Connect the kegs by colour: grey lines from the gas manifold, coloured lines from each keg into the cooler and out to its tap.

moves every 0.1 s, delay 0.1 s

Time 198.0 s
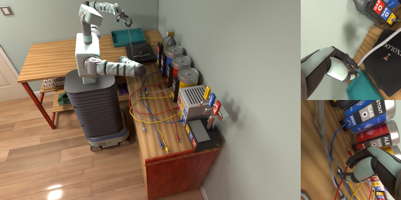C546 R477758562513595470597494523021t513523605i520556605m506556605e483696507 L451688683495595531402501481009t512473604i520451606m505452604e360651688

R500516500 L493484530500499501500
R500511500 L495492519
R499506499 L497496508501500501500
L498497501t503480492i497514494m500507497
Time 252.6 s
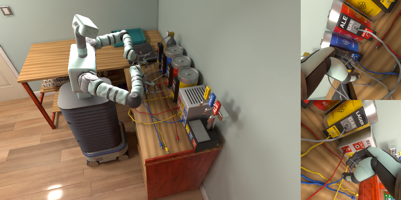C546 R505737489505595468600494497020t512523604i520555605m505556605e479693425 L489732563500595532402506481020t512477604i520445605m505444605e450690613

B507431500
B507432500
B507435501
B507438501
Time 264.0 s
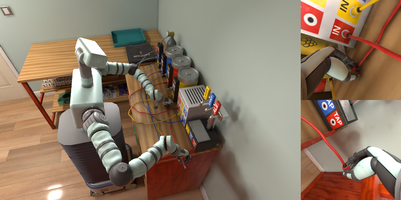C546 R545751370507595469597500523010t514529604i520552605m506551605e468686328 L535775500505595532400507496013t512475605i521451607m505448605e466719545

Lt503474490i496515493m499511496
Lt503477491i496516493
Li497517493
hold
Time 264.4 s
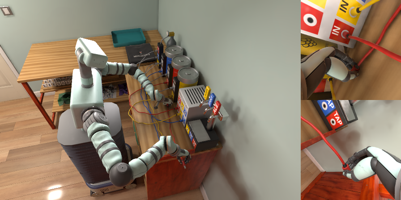C546 R545751370507595469597500523010t514529604i520552605m506551605e468686328 L535775500505595532400507497009t512472604i520450607m505450604e466719545

hold
R499498502 L498501501
R499498502 L497497500
R498498505 L495488500
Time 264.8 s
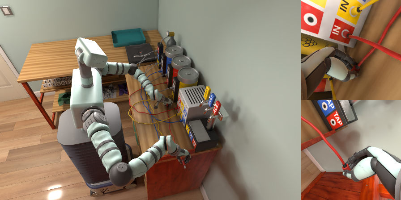C546 R545750370507595469597500523010t514529604i520552605m506551605e468686328 L535775500505595532400506496009t512472604i523452606m505450605e466719545

R497498509 L494477500t505480492i495514494
R495498514 L491471499t504483494i495512495m500507496
R494498517 L488469498
R494498519500499500500 L486469498t504480493i495513495m500508496e502486506
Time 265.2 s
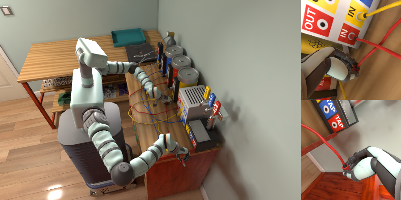C546 R544750375507595469597500523010t514529604i520552605m506551605e471688329 L531764499505595532400506497010t512473604i521452606m505450604e466715548

R494498521500496500500 L487468497t504478491i496514494e503484505
R494499521500488499500 L488468495500502500500t505476490i496516493m499509496
R493499520500480499500 L488469493501506500500
R492498519500474500500t501514495 L488473490501513500500t504476490
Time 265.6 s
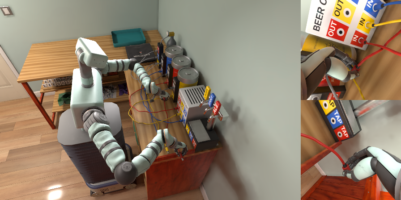C546 R542751383512595470593500536010t514529604i520552605m506551605e472689330 L527752497506595532400507499009t513473604i520451606m505451604e467708551

R493498520500471500500 L490479488501521501500t503479492i498515494m500506498
R493498520500470499500t502517493i498490496e500495501 L494487488501525501500t502483494i499513495m500504499
R493499520500471499500t502519492i498489496m499492497e502494502 L498494488501527501500
R494499519500471500500t503521491i498488495m499491496e503497502 L500498488501528501500
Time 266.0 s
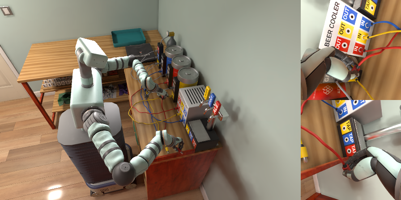C546 R540750392524594477570499572010t513529604i520552605m506552605e471686330 L524745492515594531405505531010t513473604i521451606m505451604e465705555

R494499518500470500500 L501499488500528501500t502481493i497513495m500505498
R495499516500470499500 L501498488500527501500t503479492i496514494m499507497
R498500514500470499500 L501498488501527501500t503482493i497513495m499506497
R503505510499470500500 L502498489501528500500t503479492i497514494m499507497
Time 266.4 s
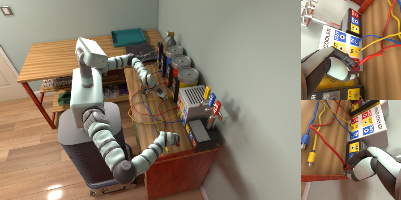C546 R539751400532594490531499595009t513530604i520552605m506551604e473686331 L525745486525594523426503568009t512473604i520451606m505451604e463704558

R508511508499470500500 L503499491501528500500t504477491i497516494m500508497
R511516506500472499500 L507499494501528501500t504476490i497516493m500508496
R513517504500475499500 L510499497501527501500
R513518504500482499500 L511498500500524501500
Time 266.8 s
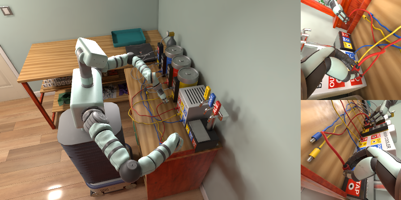C546 R543757403534594504489500599009t513530604i520552605m506551604e480697336 L528745482532594513461501592009t512473604i521452606m505451604e464701557

R513517504500490499500 L512498503500519500500
R513515504 L512498504500511500500
R511511504499499500500t502518493i498489496m499493497 L510499504500505500500
R507505502t503519492i498488496m499492497 L507499503
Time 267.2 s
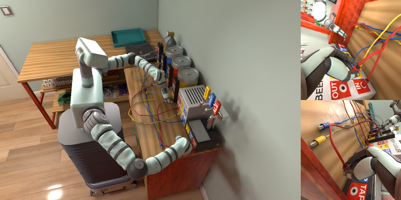C546 R550765405533594509475500597009t513530604i520552605m506551604e484704342 L534745482533594505483501599009t512473604i522452606m505450604e466702555

R504501502t502518493i498489496m499493497 L504499502t504479492i495514495m499508497
Rt502514495i499491497m500495498 L501498501t504483494i495512495m500506497
hold
hold
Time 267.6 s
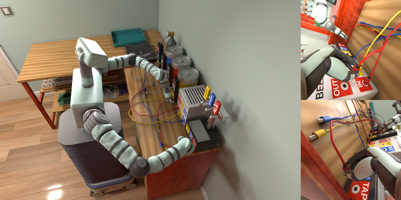C546 R552766405533594508475500597010t513529604i520552605m505551605e485705344 L536745483533594505484501599010t513473604i520451606m505451604e466702554

Lt503482494m499505498
R500498500500500499500 L500499501
R505498500501501498500 L506498501501498500500
R510498499501502496500 L512498501500497500500
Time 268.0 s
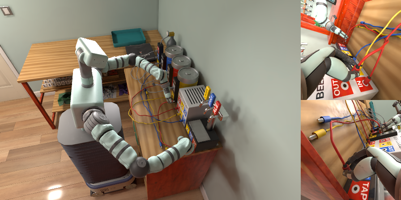C546 R553766405534594509476500597010t513529604i520552605m505551605e485706344 L537745483533594506483500598010t513473605i519451606m505451604e467702553

R513497499501503495500 L515498501500496500500
R513497500501503495500 L515498501500496500500t502481493
R511497501 L512498502t502482493i498512495m500504498
R509498502 L509498503500499500500
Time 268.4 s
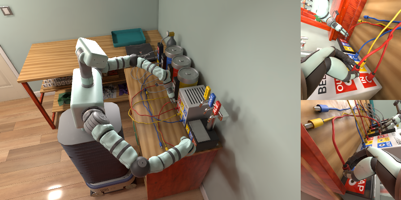C546 R559766405540591508479500598010t513529604i520552605m505551605e487707346 L544745483533594507478500598010t513473604i520451606m505451604e470702549

R507498503 L507498502
R506498502 L506498502
R506498502 L506498502
R507498502t499516493i498489496m500494498 L507498503t501482494i498514495m500505498
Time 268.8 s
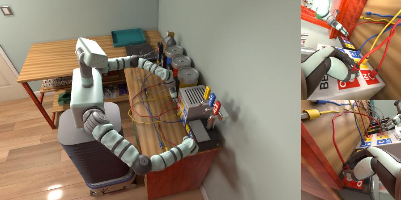C546 R562766405540591508479500598010t516530604i520553605m506551604e489708348 L547745484532594507478500598010t514473604i520450606m505451604e471702547

R506498502t498518492i497487495 Lt501480492i498516494m500506497
R504499502t499520491i497485495m499493497 L503500502t501478491i497517493m500507497
Rt499519492 Lt501477490m500508497
Ri498484494m499492496 Li495517493
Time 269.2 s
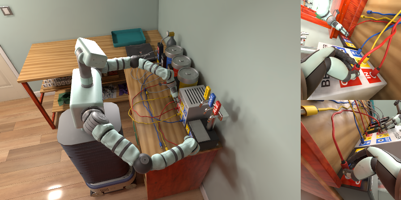C546 R563765406540591508479500598009t516532603i520554606m505551605e489708350 L548744484532594507478500598009t515473604i522451606m506451604e472702546

Rt498517493
R499499500
R494499499
R490499498
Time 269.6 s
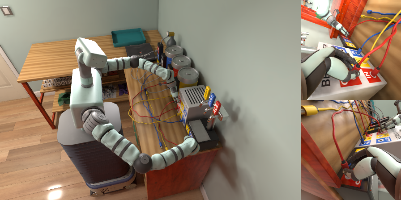C546 R562765406540591508479500598009t514531603i520553605m505551605e489708349 L548745484532594507478500597009t515473604i524451606m506451604e472702546

R489499498t498512495i498488496m500494497
R491498498t499514495i498488496
Rt500513495
Rt501512496i499490497m500495498
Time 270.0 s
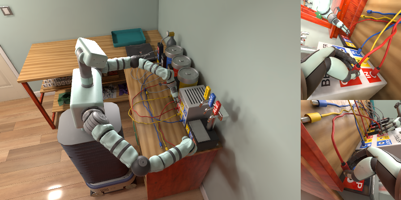C546 R559765405540591508479500598009t512530603i519552605m506551605e487708346 L548745484532594507478500597009t515473604i524451606m506451604e472702546

R499499501
hold
Rt501513495
hold
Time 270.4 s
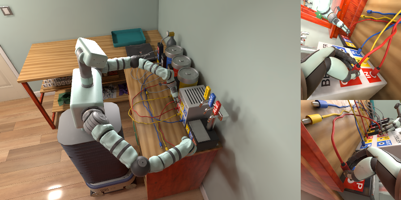C546 R559766405540591508479500598009t512530604i520552605m506551605e486708346 L548745484532594507478500597009t515473604i524451606m506451604e472702546

R501498501500501501500
R504497502500503501500 Lt499476491i493517493m499507497
R506497502
R507499502
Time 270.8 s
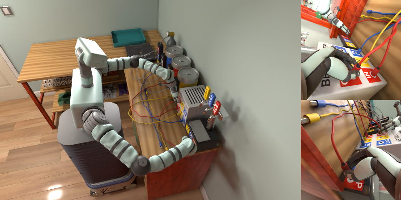C546 R560765405540592507482500598009t512530603i520552605m506551605e488708347 L548745484532594507478500597009t515473604i523451606m506451604e472702546

R507499503e508499509
R507498503
R507498502
R507498502
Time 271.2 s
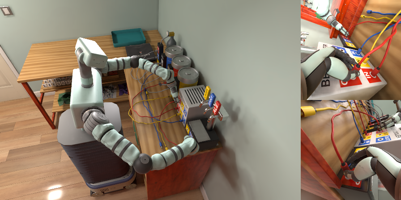C546 R564765406539592507482500598009t512530603i520552605m506551605e490707350 L548745484532594507478500597009t514473605i522451606m506451604e472702546

Rt502515494i498488495m499494497
Rt502517493i497487495m499492497
Rt502519492i497486494m499491496
hold
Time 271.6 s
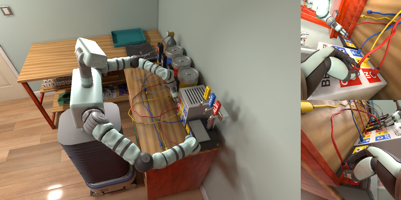C546 R565765406539592507482500598009t513530603i519552605m506551605e491708351 L548744484532594507478500597009t514473605i522451606m506451604e472702546

Rt501514495i499490496m500494497 Lt499483494i496513495m499505498
R500499500t500504499i500497499m500498499 L500499501t500495499i499504499m500501500
R499500500t500499500i500501500m500501500 L498499501t500501500i500499500m500499500
R496500499499498500500t500499500i500501500m500502500 L496500501501502500500t500501500i500499500m500498500
R493501498498495500500t500498500i500501500 L494501500501505499500t500501500i500498500m500498500
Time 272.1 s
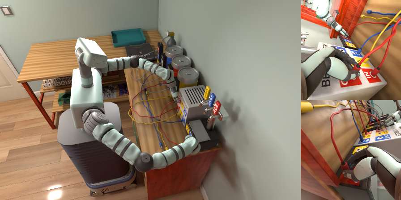C546 R565765406539592507480501598012t513529604i520555605m506552605e490708350 L548745484532594508479499598013t514475605i522449607m506450604e471702547

R487502498497490501500t500499500 L489501499503510499500t500502500i500498500m500497500
R483502497496486501500 L485501500504514499500t500504499i500496499m501496500
R485501497495486501500 L486501500504514499500m501496500
R489501498496489501500i500499500 L490501500503512499500t500501500i500498500m500498500
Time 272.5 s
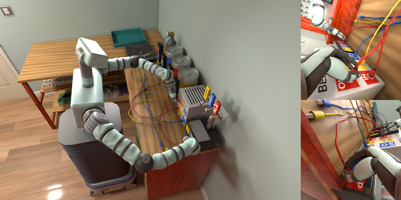C546 R560767405537592509465505594014t513528604i520555605m506554605e490708350 L544746484535593506494496600018t514477604i522446606m507446604e470703548

R494500500498494501500 L495501500t500499500i499497500m499500500
Rt500498500m500501500 L498500500501502500500t499498500i499499499
Rt500497501 Li499500499m499501501
R498498500 Li499501500
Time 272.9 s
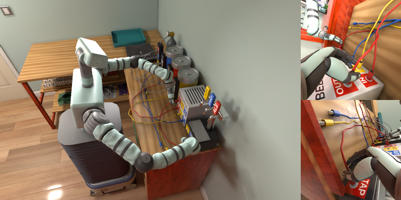C546 R558768405535593509458507591015t513527604i520554605m506554605e490708350 L542747484536593506503493600020t514477604i521444605m506445604e471703547

Rt499501501i500497500m500497500 Lt499497500i499504500m499502501
R498499501t500504500i500495500m500495500 Lt499496500i500505500m500505500
Rt500505500i500495500 L499499500i500506500m500505500
R498499500t500505500i500494500m499495500 Lt500496500i500506500m500505500
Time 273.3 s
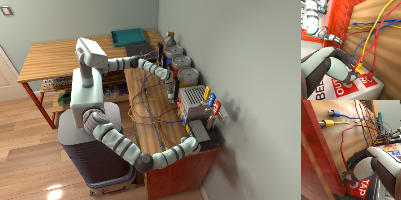C546 R557768405535593509458507591011t513528605i520551606m506551605e490708350 L542746484536593506503493600013t513474604i520448606m505449605e471703547

Rt500505500i500494500m499495500 Lt500496500i500506500m500505500
Rt500505500i500493500m500495500 Li500506500m500505500
Rt500506500i499492499m500495500 Lt500496500i500507499m500506499
Rt500507500i499494499m500500499 Lt500501500i499508498m500500499
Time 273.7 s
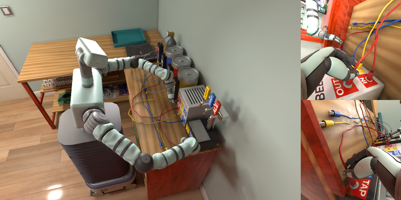C546 R557768405535593509458507591004t513530605i521548607m505546606e490708350 L542747484536593506503493600005t513471605i521453606m506454606e471703547

Rt501512496i498490497m500495498 Li499508498
Rt502526489i495483493m499488494 Lt501490497i498506498m499505498
R500499501t503533483i493479491m498484492 L500499502t502477491i496511495m499511495
R503498502t503528487i494483493m498488494 L502498502t504466484i494516492m498516492
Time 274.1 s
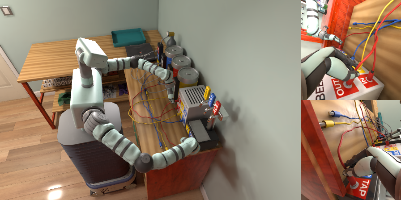C546 R557768405535593509458507591001t513531606i521545606m506545605e490708350 L542747484536593506503493600003t513472605i521457606m505456605e471703547

R506497503t502523491i495487495m498490496 L506497503t505465481i494516491m498516490
R510497504t500518494i496490496m498492497 L510497504i494516491
R513498504t500513496i497491497m498495498 L513498504i494519491
R513498505 L512499504i494519491m497517490
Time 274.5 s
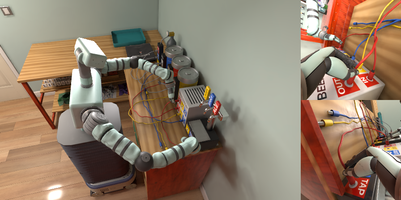C546 R559767405535593509458507591002t515532606i523547607m506546606e492708353 L544745484536593506503493600000t514469604i521456606m506455605e472703545

R511497504 L509499503
R511497503500500499500 L510499504500499500500
R509500502i495490497 L510498506
R510500501 L510499507t503467482m497518490
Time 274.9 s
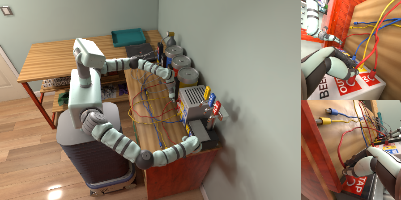C546 R560766405535593509458507590002t515532606i524546607m506546606e493708355 L544745484535593505503493600001t514469604i521456606m506455605e472703544

R510501501 L510500507
R510503502 L511501507
Rm499492497 L511502506i493520490
R510503503 L511501505
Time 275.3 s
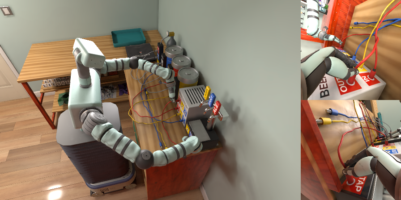C546 R560766405535593509457507590002t515532606i522547607m506547606e493708355 L544745484536593505503493600000t515468604i521456606m507455606e473703544

R509502503 L510501505t503467481
R504502502 L506501503
R500502501 L501501502
R498502501 L499501502
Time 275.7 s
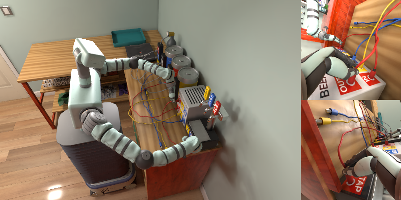C546 R559766405535593509458507590002t515532606i522547607m506546606e492708353 L544745484536593506503493600000t515468604i521456606m506455606e472703545

R498501500 L499500502
R500500501 L500500503
R501500501 L502500503
hold
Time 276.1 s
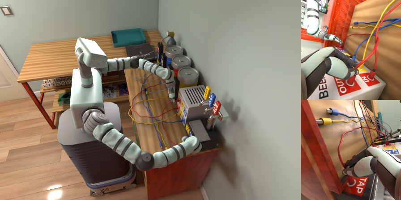C546 R559766405536593509458507590002t515531606i522546607m505545606e492708352 L544745484536593506502493600000t515468604i521456606m506455605e472703546

R502500501
hold
hold
R499499500t498512496 L500499502t503468482i493519491
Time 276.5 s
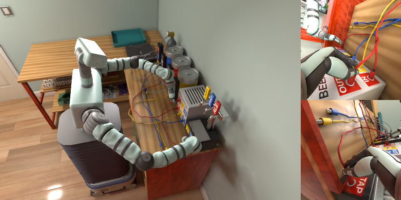C546 R559766405535593509458507590002t515531606i522546607m505545606e492708352 L544745484536593506502493600000t515468604i521456606m506455605e472703546

R497499500t498506497i498495498m500499498 L499499502t501477489i496512494m498510493
R497499500t498498498i499506500m500506499 L498499502t499496497i498498498m500498498
R497497500t498493499i499510499m500510500 L498496502t498508500i500489500m501490500
R493489499t499493499i499512499m500510500 L494488500t498510501i500488500m502489501
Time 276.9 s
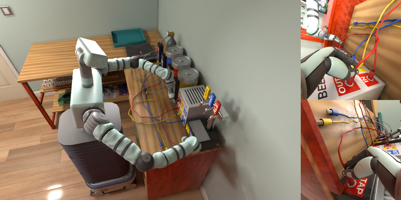C546 R559766405535593509458507590009t513528605i521549607m505550605e491708351 L544745484536593506502493600005t514469603i521452605m505452604e471703546

R487481497i499510497 L486481497t498510501i499489499m501490501
R483477497500501500500i500504499m500502500e493484486 L482477497500499500500t499505500i499496499m500496500e497485510
R483478498501504500500t500499500i500500499 L483477497499496500500t500501500i499500500m499500500
R486483499501510500500i500498500 L487483497499490499500m500501500
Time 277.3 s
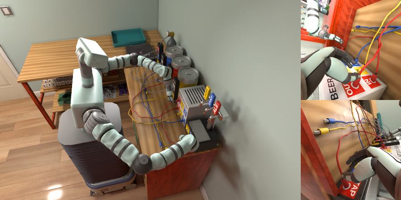C546 R553758404536593508461507592021t513523604i520557605m505556605e487701344 L537737483536593507499493600022t512478604i520443605m505443605e470697551

R489490500502516500500 L489490497499483499500m500501500
R489495501502522500500 L489496497498478500500
R488497502502525500500 L487498497498476499500
R486498502503526500500 L485498496498475499500
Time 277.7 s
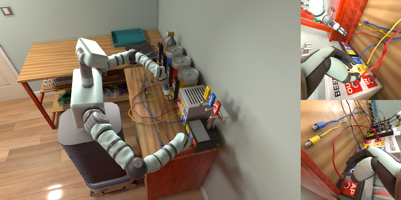C546 R548756404538593499491505599020t513523604i520556605m505556605e481695337 L533735482534593516469495595021t513477604i520444605m505444605e467692555

R484499502503526500500 L484498495498474499500
R483499502502525500500 L483499495498473499500
R483498502502525500500 L484499495497473499500
R484498502503526500500 L484498495497474499500
